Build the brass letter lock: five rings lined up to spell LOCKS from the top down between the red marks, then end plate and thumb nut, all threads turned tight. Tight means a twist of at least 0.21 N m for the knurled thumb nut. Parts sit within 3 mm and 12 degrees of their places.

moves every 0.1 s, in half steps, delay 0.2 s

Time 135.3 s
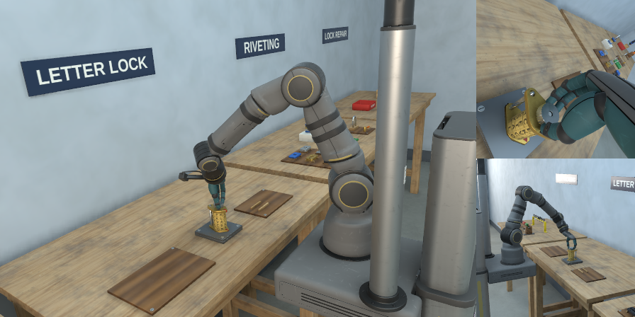C519 R479625515500600500523500597021t508522604i520556605m506556604e537533466

Rt513525491
R500500502500504500500
R500500502500516500500
R498500504500528500500
R498500504500528500500
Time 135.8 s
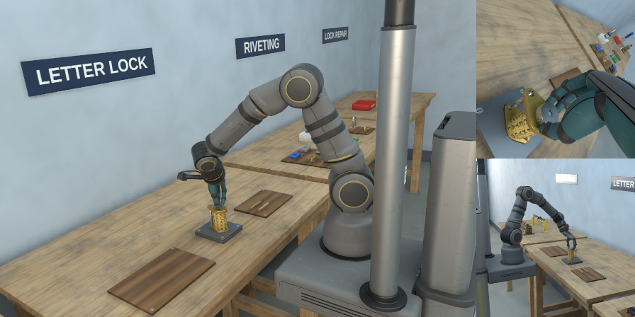C519 R479625515500600500526500597021t509522604i520556605m505556605e536533466

Rt513526490
hold
hold
hold
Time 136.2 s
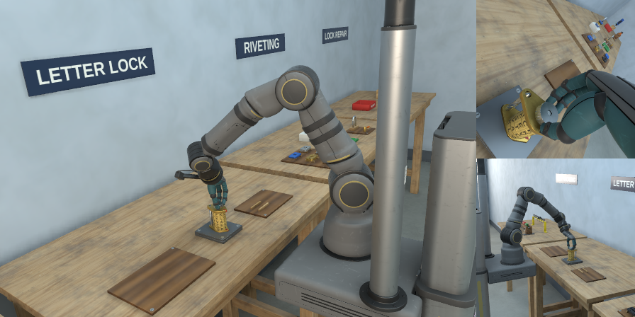C519 R479624514500600501538499593020t509522604i520556605m505555605e533534466

Rt508513496i498494498m500496498
Rt500499500i500499500m500499500
Ri500501500m500501500
Rt501499500i500502500m500502500
Rt502499500i500503500m500503500
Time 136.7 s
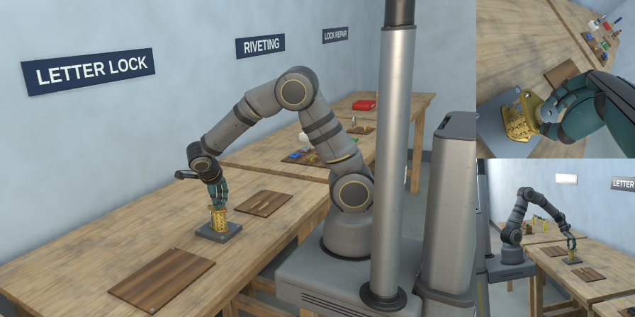C519 R479625515500600501538499592022t508521604i520556605m505555605e533535466

Rt502498500i500503500m500503500
Rt504494500i500506500m500507500
Rt505494500i500504500
Ri500503500
